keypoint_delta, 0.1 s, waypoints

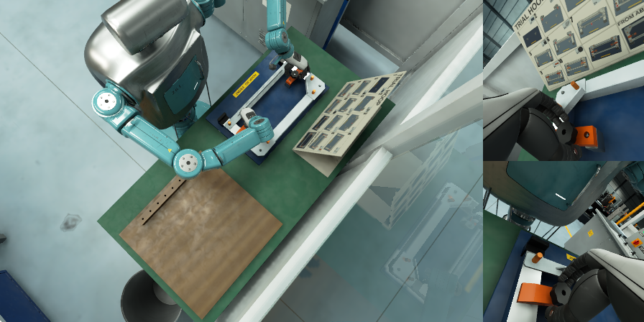R 26 1126 422, 0 100 0, -33 0 94, 42, tips 15 18 124, 21 75 125, 4 75 125. L 234 1124 652, 0 100 -1, -99 0 14, 42, tips 15 -18 124, 21 -76 126, 4 -76 125. Base. Camera 1201, 0 97 23, 100 0 0

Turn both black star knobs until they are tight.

R500500501518500503482501495t500500500i500500500m499501500 L502500499495500483504500519t500501500i501500500m500500500 B500500500
